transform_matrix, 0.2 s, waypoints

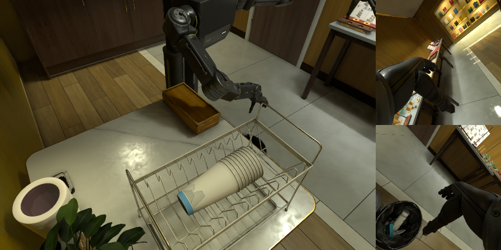R 366 105 628, 1 0 -100, 16 99 0, 81, tips 12 -10 103, 18 88 105, 3 88 106, -11 89 102, -24 87 86. L 590 432 1097, 38 1 -93, -93 -5 -38, 81, tips 12 14 101, 18 -92 103, 3 -93 104, -10 -93 101, -24 -92 83. Base. Camera 780 -879 1509, -49 50 -71, 72 69 0
right matrix: -0.987 0.159 0.008 0.366 0.159 0.987 -0.004 0.105 -0.008 -0.002 -1.000 0.628; gripper: 0.081; thumb: 0.012 -0.010 0.103; index: 0.018 0.088 0.105; middle: 0.003 0.088 0.106; ring: -0.011 0.089 0.102; little: -0.024 0.087 0.086
left matrix: 0.049 -0.925 0.376 0.590 -0.999 -0.047 0.014 0.432 0.005 -0.376 -0.927 1.097; gripper: 0.081; thumb: 0.012 0.014 0.101; index: 0.018 -0.092 0.103; middle: 0.003 -0.093 0.104; ring: -0.010 -0.093 0.101; little: -0.024 -0.092 0.083
base: 0.000 0.000 0.000

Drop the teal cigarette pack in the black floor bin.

right matrix: -0.987 0.158 0.003 0.365 0.158 0.987 -0.004 0.105 -0.004 -0.003 -1.000 0.631; thumb: 0.012 -0.010 0.104; index: 0.018 0.089 0.105; little: -0.024 0.087 0.087
left matrix: 0.049 -0.925 0.376 0.590 -0.999 -0.047 0.015 0.432 0.003 -0.376 -0.927 1.097; thumb: 0.012 0.015 0.101; ring: -0.010 -0.092 0.101
